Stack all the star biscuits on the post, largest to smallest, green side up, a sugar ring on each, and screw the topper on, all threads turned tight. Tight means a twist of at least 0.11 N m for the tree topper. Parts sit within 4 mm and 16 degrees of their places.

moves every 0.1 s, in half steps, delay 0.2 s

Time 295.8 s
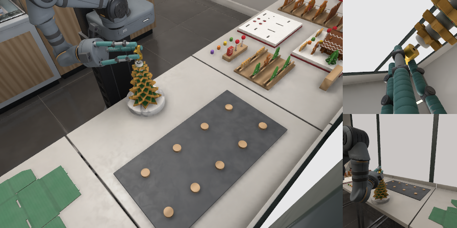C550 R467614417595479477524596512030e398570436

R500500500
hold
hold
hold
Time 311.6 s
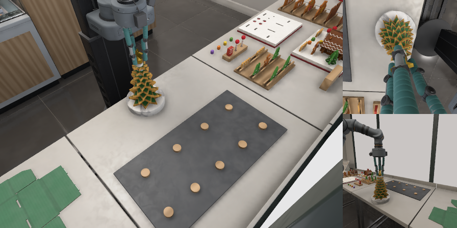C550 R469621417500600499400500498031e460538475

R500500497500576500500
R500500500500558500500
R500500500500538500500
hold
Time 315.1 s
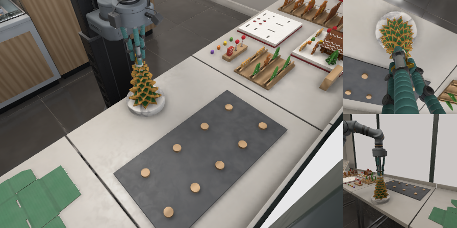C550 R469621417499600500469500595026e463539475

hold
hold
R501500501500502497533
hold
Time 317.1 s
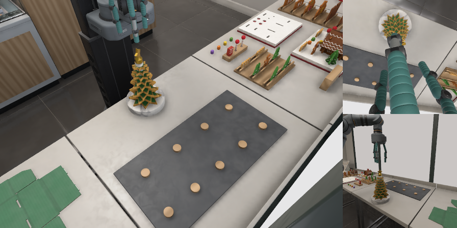C550 R469594417500600499472501596079e459539473

hold
hold
hold
hold
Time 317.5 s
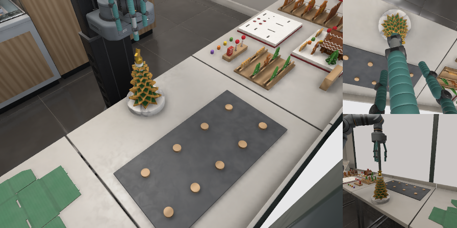C550 R469594417500600500472500596079e459539472

hold
hold
hold
hold
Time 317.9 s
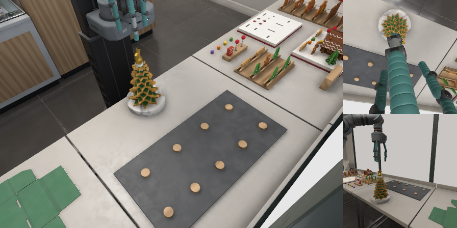C550 R469594417500600500472500596079e459539472

hold
hold
hold
hold
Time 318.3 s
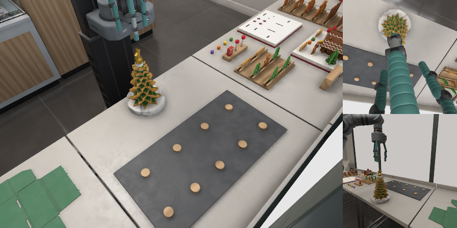C550 R469594417500600500472500596079e459539472

done
